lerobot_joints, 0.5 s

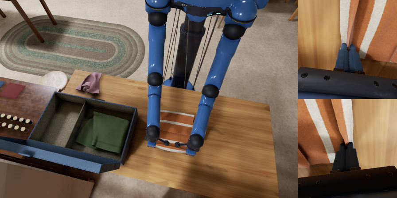R joints -12 48 41 0 -89 101, 679 -86 16, 1 1 -100, 100 2 1, 5. L joints -7 42 52 0 -94 98, 667 144 16, 0 0 -100, -100 -2 0, 5. Torso joints 611. Base. Camera 973 -18 1170, -46 -14 -88, -26 97 -1
{"right_j1.pos": -12.1, "right_j2.pos": 48.0, "right_j3.pos": 41.1, "right_j4.pos": 0.2, "right_j5.pos": -88.6, "right_j6.pos": 100.8, "right_grip.pos": 5, "left_j1.pos": -6.9, "left_j2.pos": 42.5, "left_j3.pos": 51.6, "left_j4.pos": 0.2, "left_j5.pos": -94.0, "left_j6.pos": 98.0, "left_grip.pos": 6, "t1.pos": 611.1, "forward.pos": 0.0, "left.pos": 0.0, "turn_left.pos": 0.0}

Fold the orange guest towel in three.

{"right_j1.pos": -12.3, "right_j2.pos": 45.8, "right_j3.pos": 46.4, "right_j4.pos": -0.2, "right_j5.pos": -91.0, "right_j6.pos": 100.6, "right_grip.pos": 0, "left_j1.pos": -7.0, "left_j2.pos": 41.0, "left_j3.pos": 55.5, "left_j4.pos": -0.1, "left_j5.pos": -95.9, "left_j6.pos": 98.1, "left_grip.pos": 0, "t1.pos": 610.6, "forward.pos": -0.1, "left.pos": 0.0, "turn_left.pos": 0.0}
